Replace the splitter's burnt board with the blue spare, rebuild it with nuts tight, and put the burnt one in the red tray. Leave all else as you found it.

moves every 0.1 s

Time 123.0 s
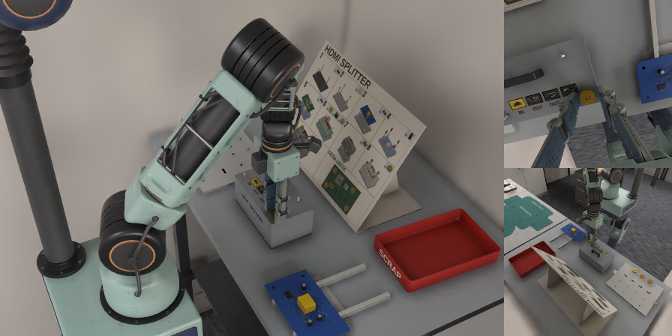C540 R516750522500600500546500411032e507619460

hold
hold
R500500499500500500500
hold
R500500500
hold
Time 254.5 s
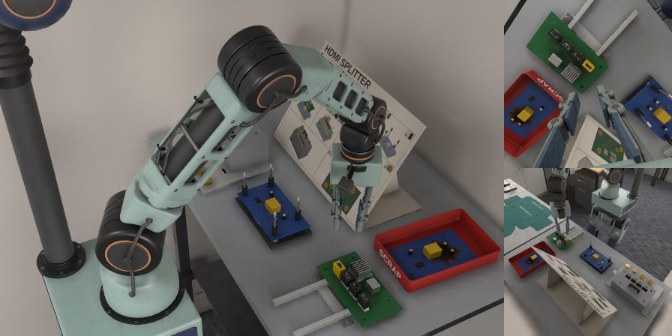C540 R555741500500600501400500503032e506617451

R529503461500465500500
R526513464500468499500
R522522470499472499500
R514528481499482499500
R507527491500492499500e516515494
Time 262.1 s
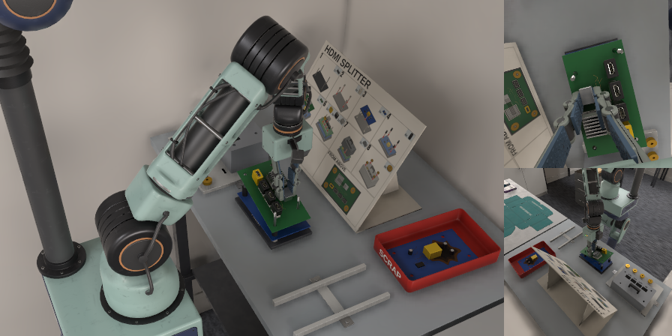C540 R523753542501600502412502453019e510626475

R496501501
R497501501
R498502501
hold
R499502501
hold
R499502502
hold
R498502502
R498503502
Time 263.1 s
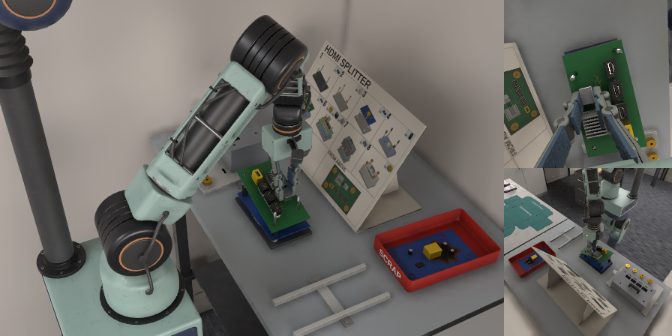C540 R523753542501600502412502453019e510625475

R498509502
R498514502
R498515502
hold
hold
R498507502
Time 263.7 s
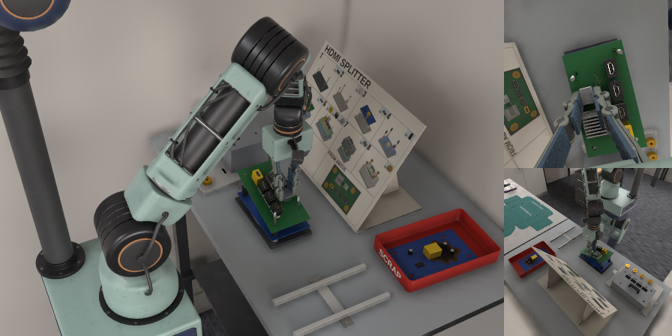C540 R523753542500600503412502453019e511626476

R497502503
R497500503
R496501502
R496501501
R497501500
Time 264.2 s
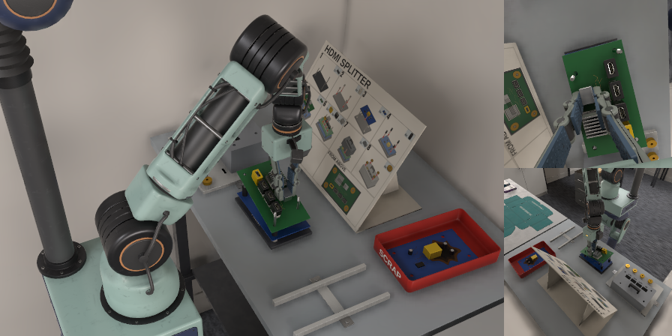C540 R523753542501600502412502453019e509625475

R498501500
hold
R499502501
R500502502
hold
R499502503
hold
R498503502
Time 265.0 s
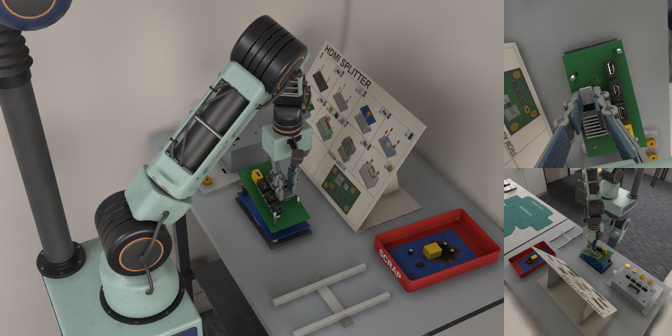C540 R523753542501600502412502453019e510625476

R498508502
R498514502
R498515502
hold
hold
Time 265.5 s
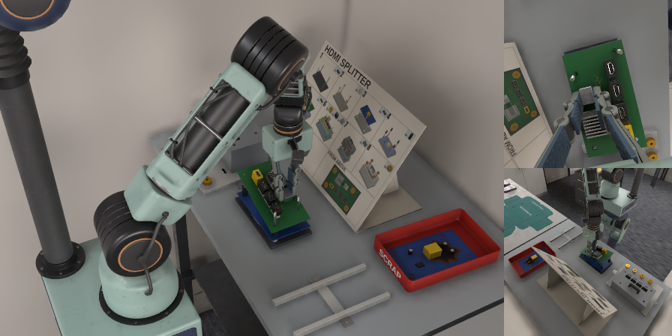C540 R523753542500600502412501453019e510626476

R497507503
R497501504
R496500503
R496501502
R496501501
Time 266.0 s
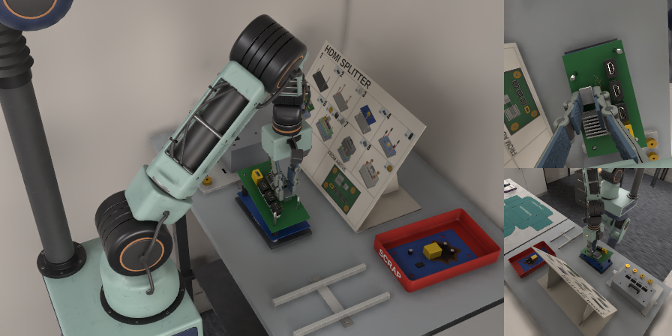C540 R523753542501600502412502453019e509625476

R497501500
R498501500
R499501500
R500502500
R500502501
R500502502
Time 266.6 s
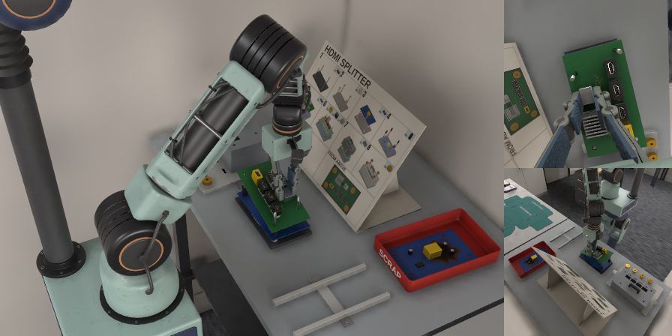C540 R523753542501600502412502453019e510625476

R499502503
hold
R498503502
R498508502
R498514501
R498515502
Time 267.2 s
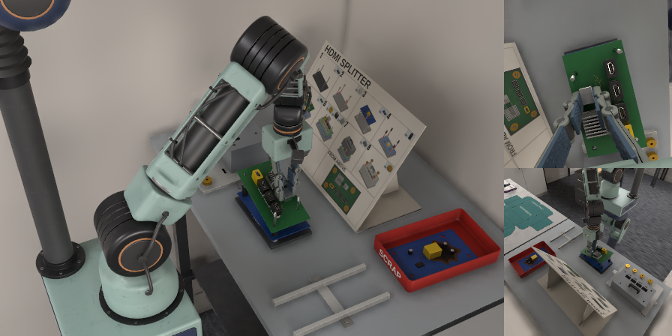C540 R523753542501600502412502453019e510626476

hold
hold
R499509501
R499504501
R500499501499500498500
R500495501498500498500
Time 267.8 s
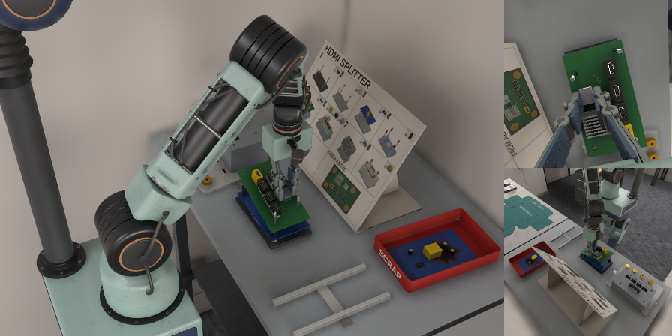C540 R523753542501600502412502453019e509625476

R500492501496501497500
R499491502494501496500
R499491502493500495500
R499492502493500495500
R499493502493500496500
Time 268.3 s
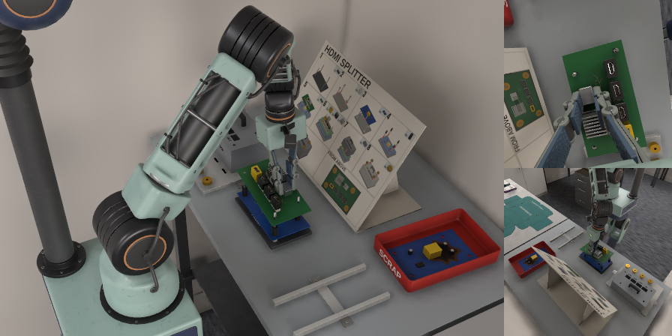C540 R522749543509599491412504454019e504624482

R500494501494500497500
R500497501497500498500
hold
hold
hold
hold
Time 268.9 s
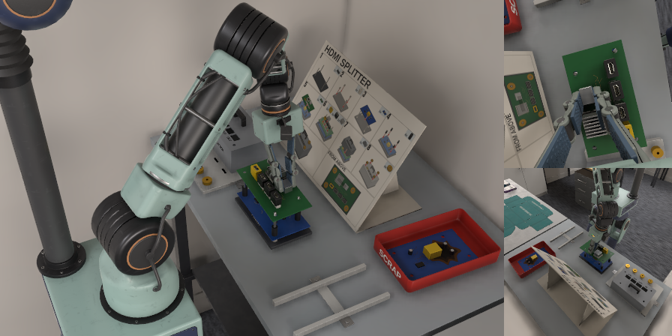C540 R522747543512598485412504453019e503625485

hold
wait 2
R499502500498500500500
R499504500497500500500
R500505501497500499500
R500506500497501498500e503507507
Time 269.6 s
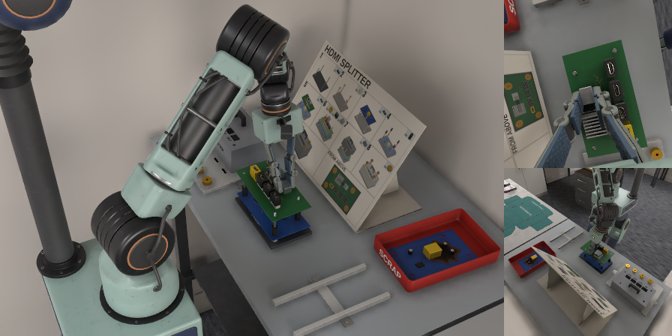C540 R522748543511598483412502453019e504626486

R500506500
hold
hold
R501502499499500499500
R501500499
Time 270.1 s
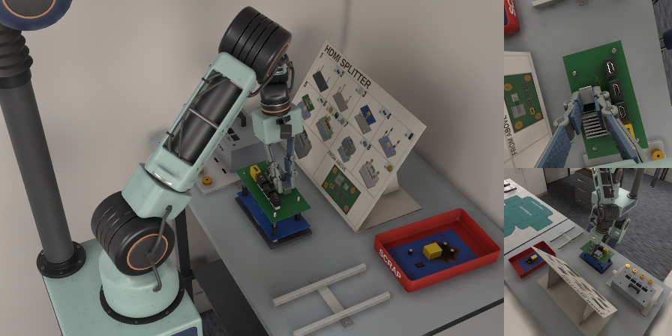C540 R522749543511598482412502453019e505627487

R501500499499501500500
R501501499
R501502500
hold
R500500500
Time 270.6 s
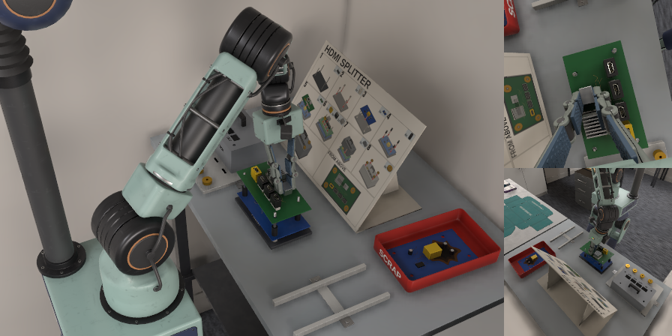C540 R522749543511597481411501454019e505628487

R500501500
R500501500500500499500
hold
hold
R499506500498499499500
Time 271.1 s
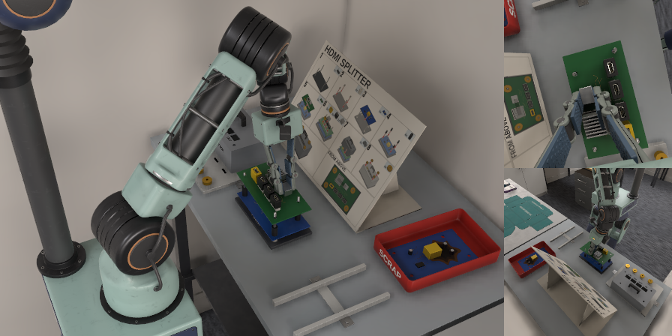C540 R522750543513597481411502454019e505628488

R499512500496499497500
R499515500495500497500
R499518500
R500517500
R500511499499500500500
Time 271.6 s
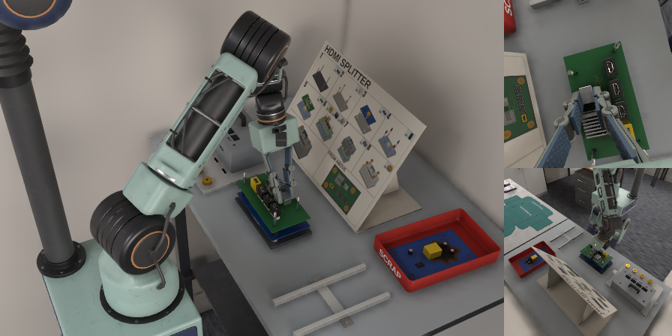C540 R522757544516595475411502454019e505633494

R500506500
hold
R500503499
hold
R500503499502500500513
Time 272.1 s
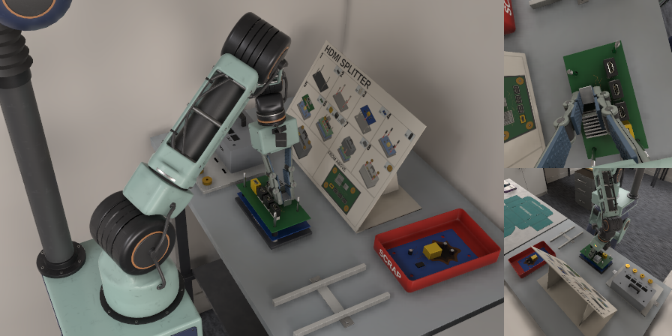C540 R522758544516595473411502454019e505634496

hold
hold
hold
hold
hold
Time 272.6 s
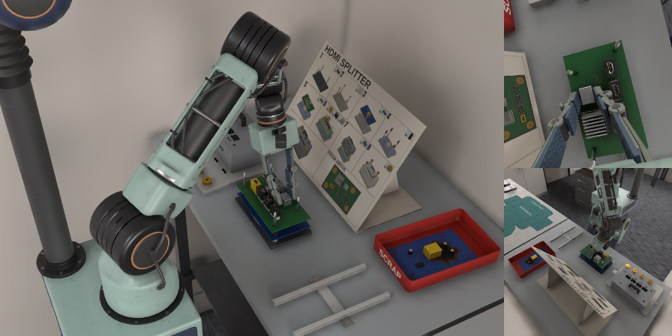C540 R522758544516595475411503454031e505634495

R500487499
R499470500500500500540
R497459506502504500500
R495459514503509499500
R490473528505517498500
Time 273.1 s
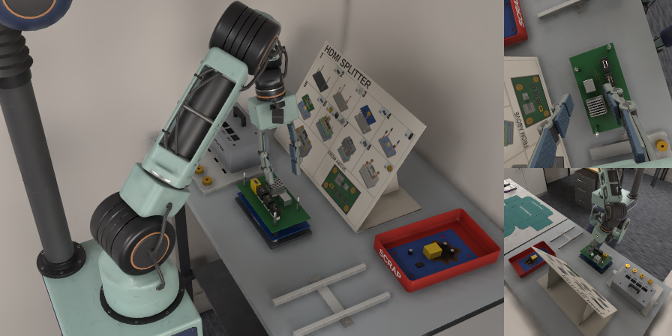C540 R520741548515596477407506463061e501627490

R484489540507525497500
R482499545508528497500
R482500546508529498500
R482500545508529498500
R483500545508529498500e493516522
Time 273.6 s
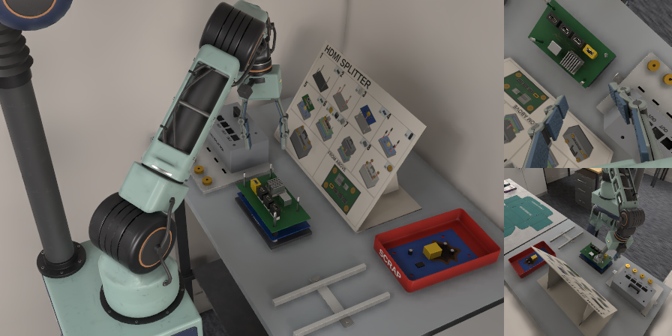C540 R511740572509598484402512517073e495633503

R483500545508529499500
R483500546508530500500
R483501545508529500500
R482500545507529500500
R483500545507529501500
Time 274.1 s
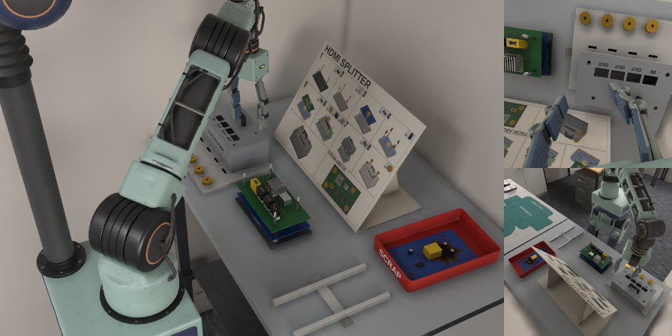C540 R501739597504600494427507568073e489645516

R483501544506529502500
R485500538505525502500
R489500530505519501500
R494500517503511501500
hold
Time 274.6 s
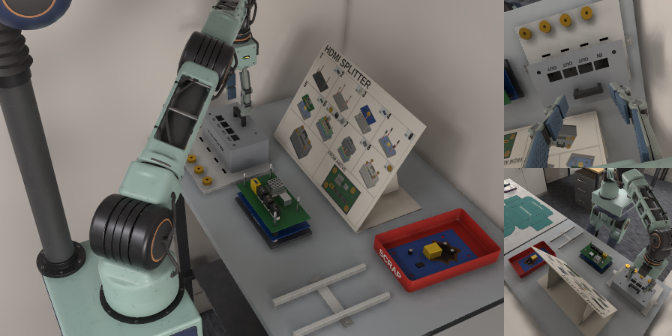C540 R495740613500600500455500589073e482659527

R501500501501500500500
hold
R500501500
R501510500
R501519500
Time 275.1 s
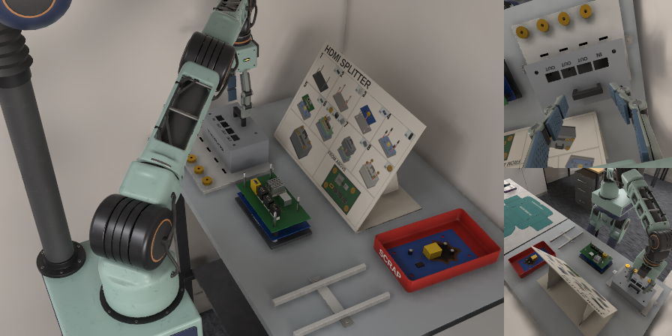C540 R495741613500600501455499589073e482659526

R501524500
R501521500
R500512500
hold
hold
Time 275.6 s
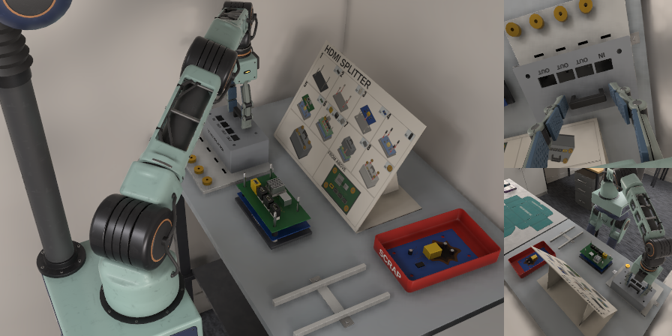C540 R495749613500600500455500589073e483662527

R500499500500500500473
hold
hold
hold
hold
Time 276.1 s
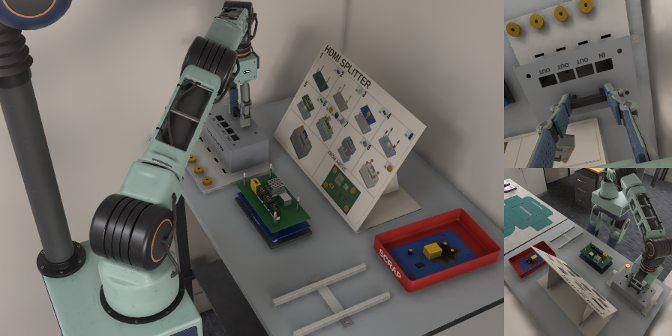C540 R495749613500600500455500589055e483662527

hold
hold
hold
R500482500
R501464500
R503450495
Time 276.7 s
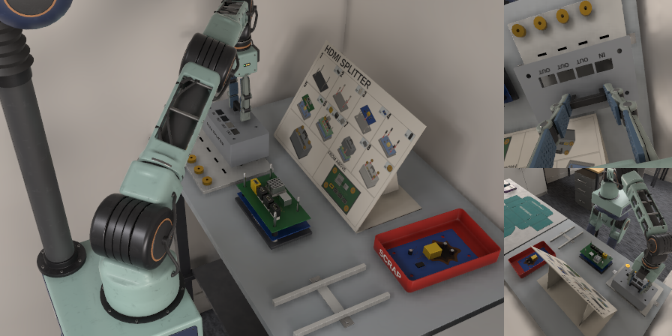C540 R495742613500600500455500589055e482659526

R506451488
R514462474
R520478461e519456465
R524490454
R525495453
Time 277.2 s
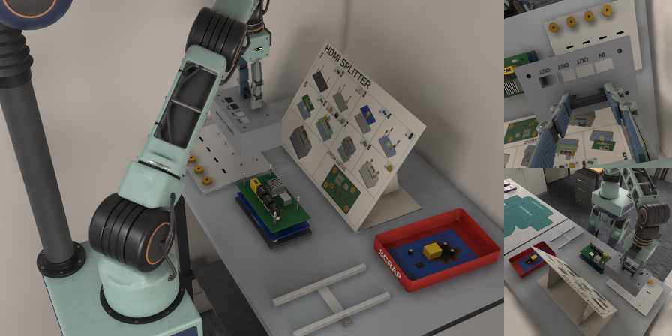C540 R504726597500600501455499589055e489638511

R524499453
R524499453499499500500
R525499452
R525499452
R525499453
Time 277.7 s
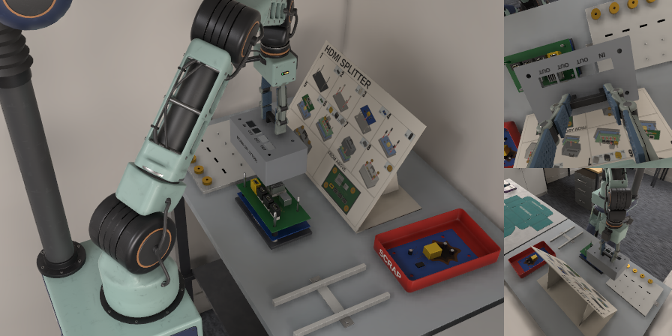C540 R516726574500600502454499589055e493623492

R524499454
R521499460
R517499468
R509499483
R503498495
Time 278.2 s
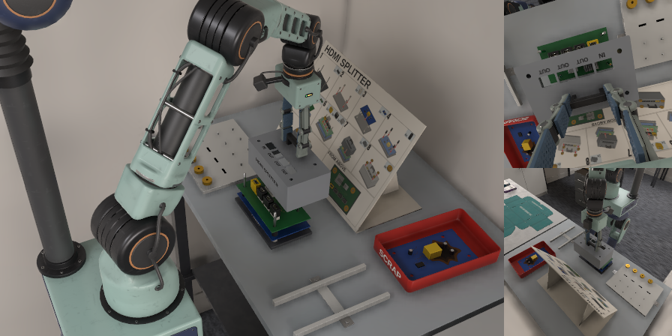C540 R527726552500600501454499589055e494617480

hold
hold
R487500493
R475501486e488490488
R477510487
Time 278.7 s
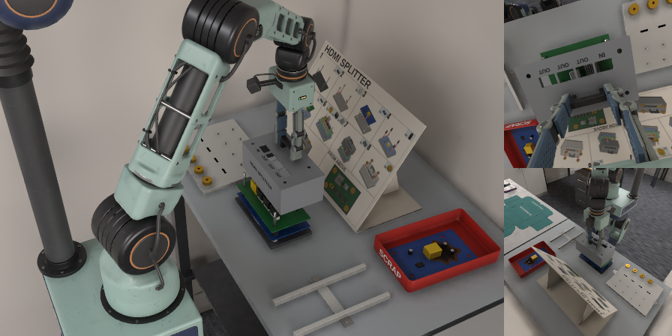C540 R522726549500600501454499589055e491614478

R487520493
R495527498
R499525499
R500516500
R500508500
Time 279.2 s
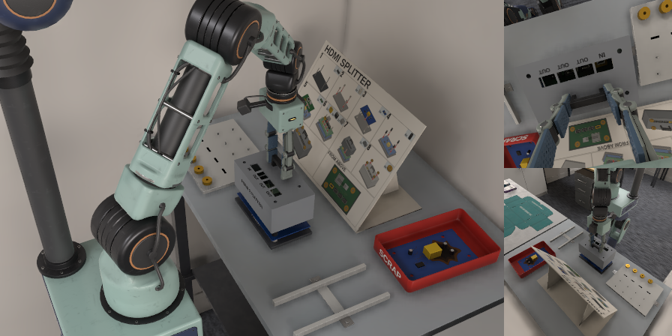C540 R519738547500600501454499589055e493617480

R499504500
R499503500
R500501500
hold
hold
hold
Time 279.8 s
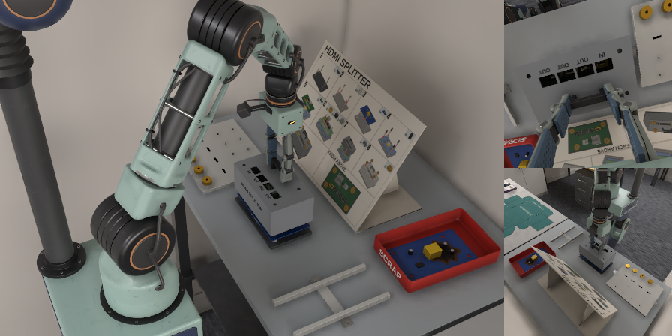C540 R519740547500600501454499589055e493617481

R500512500
R500525500
R500524500
R499514500
R499506499
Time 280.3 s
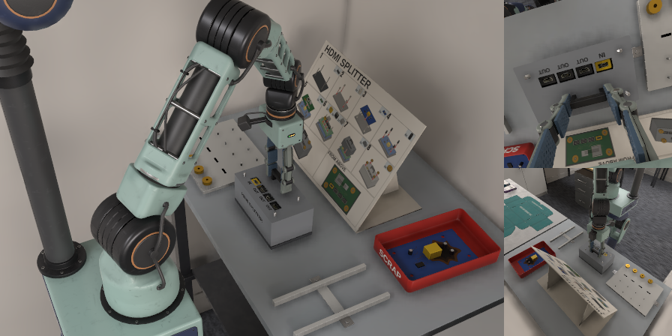C540 R519749548500600500454500589055e496621485

hold
hold
R500504499501500500515
hold
hold
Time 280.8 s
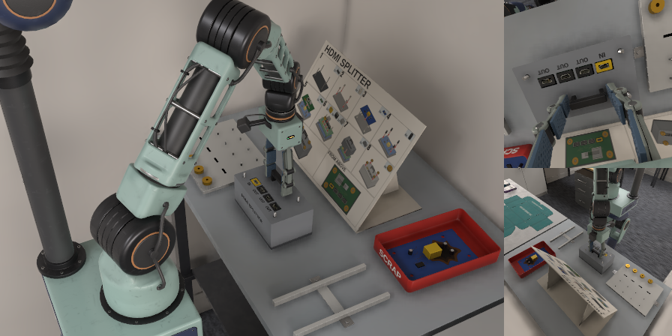C540 R519750548500600500454500589070e496621486

R500499499
hold
hold
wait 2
R499483501
R496468502500500500465
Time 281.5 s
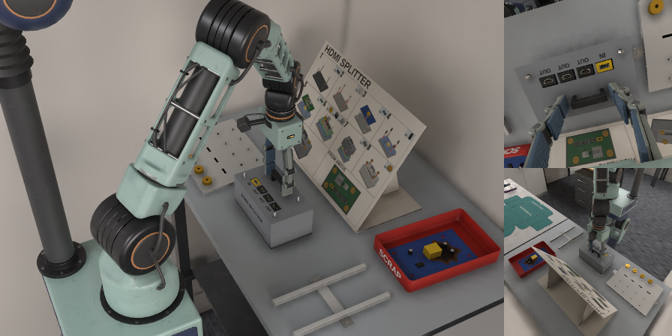C540 R519747548500600501454499589070e495620484

R481472510
R465486519
R457496525
R456499525
R456501524
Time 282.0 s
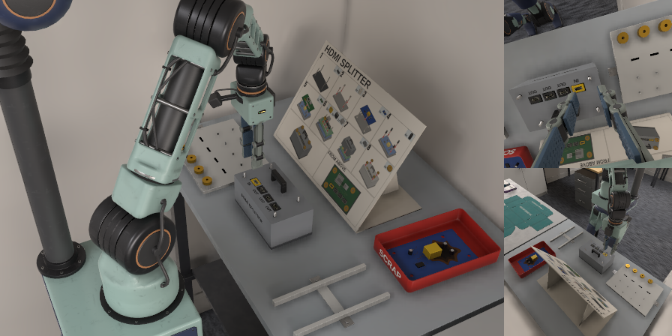C540 R501739557501600501454500589035e487617487

R455503524e490506518
R456509524
R460517523
R467530518
R476539513
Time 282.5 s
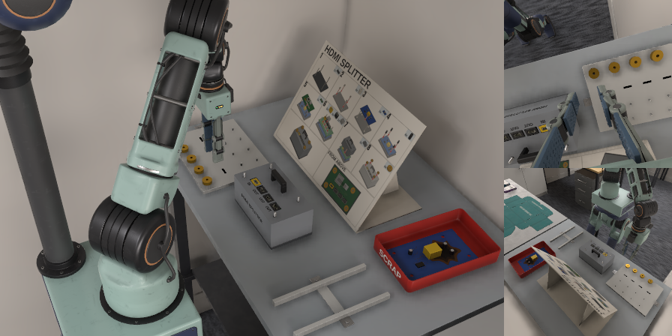C540 R479747569501600500454500589035e481623500

R487538507
R494532504
R498518501
R500506500
hold
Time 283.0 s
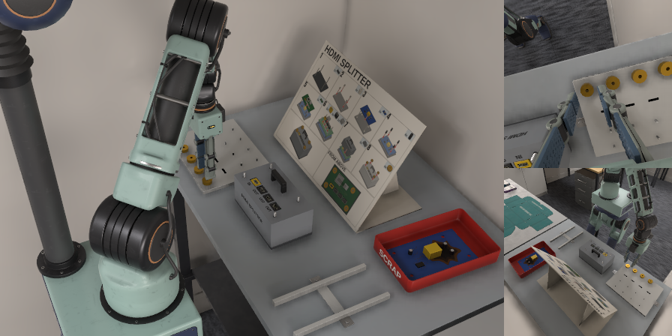C540 R475761572500600501454500589035e480630508

hold
R500509500
R500518500
R500520500
R500516500
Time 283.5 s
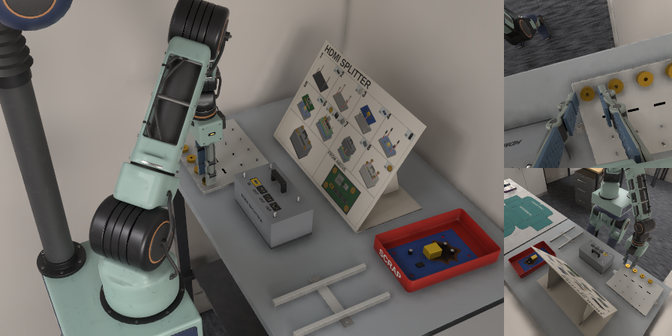C540 R475766572500600501454500589035e481633511

R500509500
R500503500
hold
R500500500500500500484
hold
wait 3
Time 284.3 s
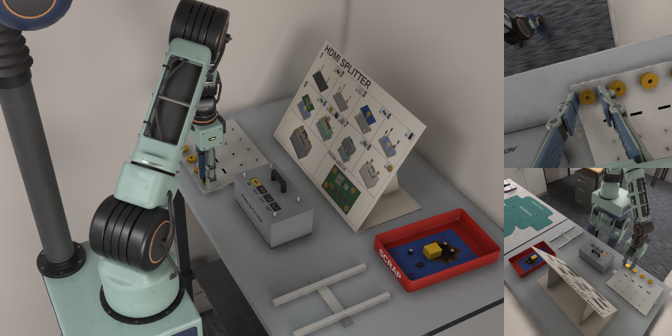C540 R475769572500600501454499589035e481634512

hold
hold
hold
hold
R500500500500500500494
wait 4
R500482500
R501463500
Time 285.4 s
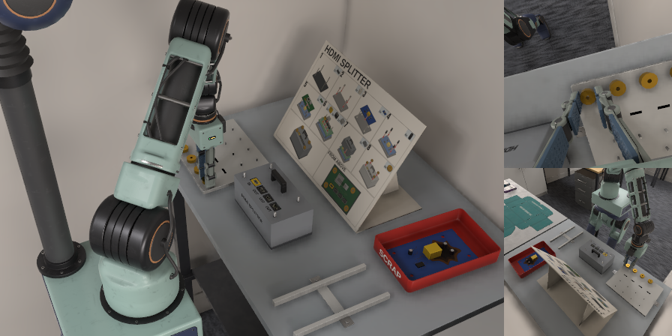C540 R475766572500600501454499589025e481633510

R506452498
R513451497
R523455496e510482475
R533463494e514488478
R544476492e516494482
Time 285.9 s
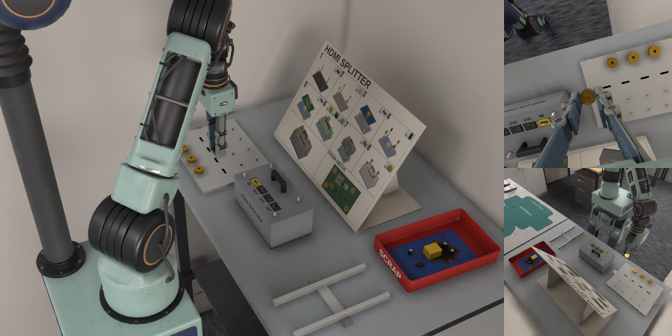C540 R485741570500600501454499589025e483621497

R549488491e517500487
R553496491e519503491
R552500491
R540508492
R527513495
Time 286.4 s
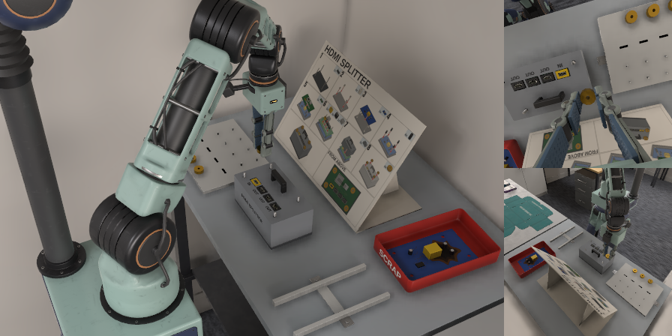C540 R511740565499600501454499589025e494623492

R514509498
hold
hold
R499500500
R500502500
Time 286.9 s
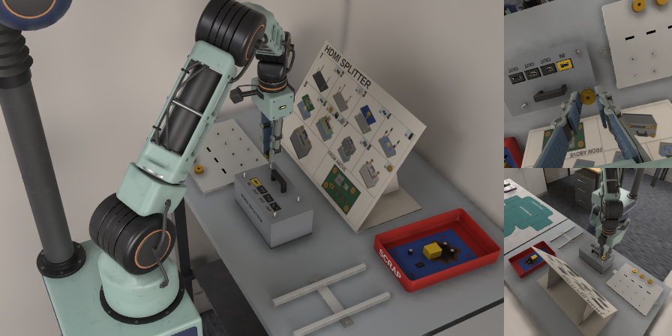C540 R515742564500600501454499589025e495624492

R500509500
R500515501
R500514501
R500508500500496500500
R500503501500476500500
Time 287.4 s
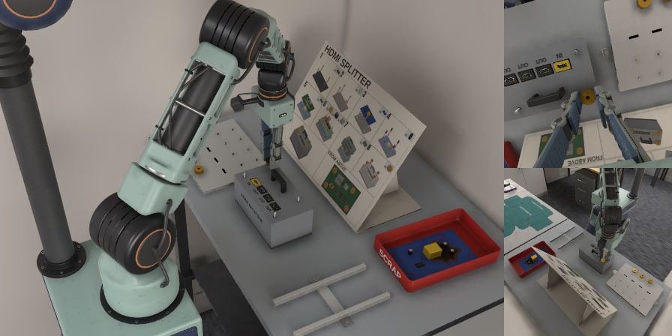C540 R515747564500600501452500588025e496627494

R499501502500455500500
R498501502500446500500
R497500501501444500500
R497500500501443500500e519507490
R497500500500443500500
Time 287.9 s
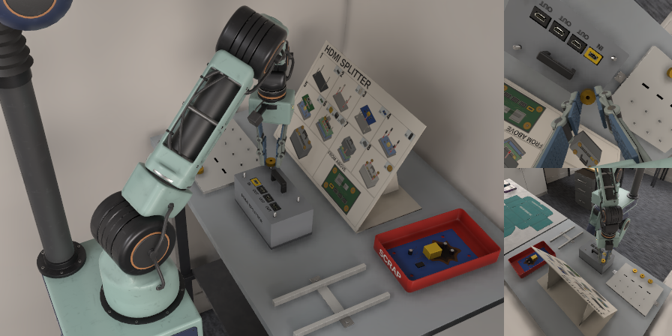C540 R515748564501600501401501511025e504630491

R497501499500443500500
R498501499500444501500
R498500498500445501500
R499500498500444500500
R499501498500444500500e519515492
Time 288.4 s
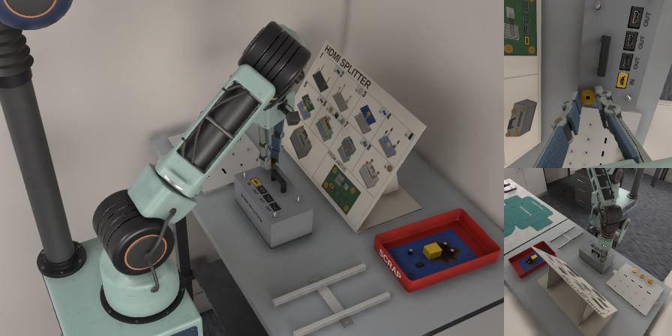C540 R515748564500600501443501418025e513635487

R500501499499444500500
R500501499499443500500
R501501500500444499500
R500500501500444499500
R500500501500444500500e515517495
